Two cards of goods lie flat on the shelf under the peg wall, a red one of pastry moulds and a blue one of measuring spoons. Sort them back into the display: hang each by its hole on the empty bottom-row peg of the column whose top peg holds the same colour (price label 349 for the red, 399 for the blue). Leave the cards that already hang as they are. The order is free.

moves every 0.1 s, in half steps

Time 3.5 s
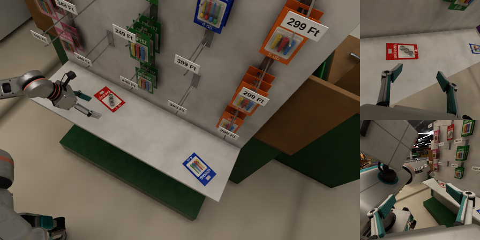C561 R471658232445518581581489558144e499716133 L434739394555581521556483419105e318709369

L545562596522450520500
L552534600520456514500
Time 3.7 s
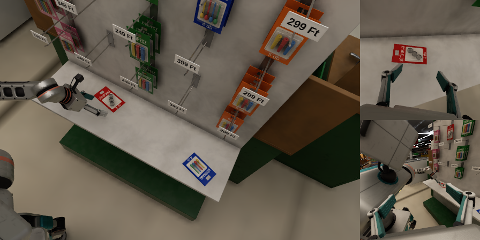C561 R471658232445518581581489558144e499716133 L437746402545583534569492428105e324705376

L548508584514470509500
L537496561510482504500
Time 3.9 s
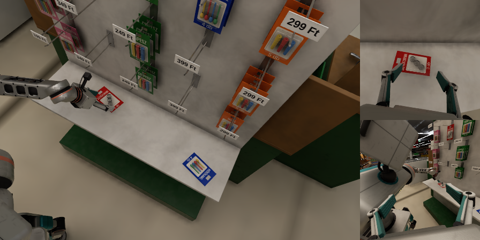C561 R471658232445518581581489558144e499716133 L442748410538582542576498435105e332699383

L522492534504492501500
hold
